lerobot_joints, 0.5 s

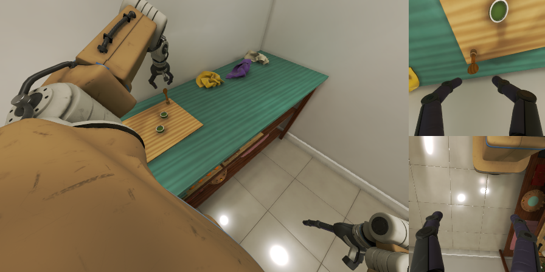R joints 19 -5 -6 84 -14 -103 -69, 408 -200 -24, 0 0 -100, 0 100 0, 126, tips 0 -74 146, 0 74 147. L joints 108 36 134 52 27 33 146, 383 753 146, 6 35 -94, -98 20 1, 57, tips 0 37 146, 0 -36 146. Torso joints 533. Base. Head 48 51. Camera 71 59 596, 42 47 -78, 74 -67 0
{"right_j1.pos": 19.4, "right_j2.pos": -5.3, "right_j3.pos": -6.0, "right_j4.pos": 83.8, "right_j5.pos": -13.6, "right_j6.pos": -103.1, "right_j7.pos": -69.3, "right_grip.pos": 100, "right_thumb_x.pos": 0.0, "right_thumb_y.pos": -74.4, "right_thumb_z.pos": 146.1, "right_index_x.pos": 0.0, "right_index_y.pos": 73.6, "right_index_z.pos": 146.7, "left_j1.pos": 107.7, "left_j2.pos": 36.3, "left_j3.pos": 133.9, "left_j4.pos": 51.7, "left_j5.pos": 26.7, "left_j6.pos": 32.8, "left_j7.pos": 145.8, "left_grip.pos": 45, "left_thumb_x.pos": 0.0, "left_thumb_y.pos": 37.1, "left_thumb_z.pos": 145.9, "left_index_x.pos": 0.0, "left_index_y.pos": -36.3, "left_index_z.pos": 146.2, "t1.pos": 532.6, "forward.pos": 0.0, "left.pos": 0.0, "turn_left.pos": 0.0, "pan.pos": 48.0, "tilt.pos": 51.0}

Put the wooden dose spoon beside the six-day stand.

{"right_j1.pos": 19.4, "right_j2.pos": -5.3, "right_j3.pos": -6.0, "right_j4.pos": 83.8, "right_j5.pos": -13.6, "right_j6.pos": -103.1, "right_j7.pos": -69.3, "right_grip.pos": 100, "right_thumb_x.pos": 0.0, "right_thumb_y.pos": -74.4, "right_thumb_z.pos": 146.1, "right_index_x.pos": 0.0, "right_index_y.pos": 73.6, "right_index_z.pos": 146.8, "left_j1.pos": 106.4, "left_j2.pos": 36.0, "left_j3.pos": 135.3, "left_j4.pos": 50.3, "left_j5.pos": 25.4, "left_j6.pos": 33.3, "left_j7.pos": 147.5, "left_grip.pos": 46, "left_thumb_x.pos": 0.0, "left_thumb_y.pos": 37.2, "left_thumb_z.pos": 145.9, "left_index_x.pos": 0.0, "left_index_y.pos": -36.6, "left_index_z.pos": 146.1, "t1.pos": 532.6, "forward.pos": 0.0, "left.pos": 0.1, "turn_left.pos": 0.0, "pan.pos": 47.9, "tilt.pos": 51.0}
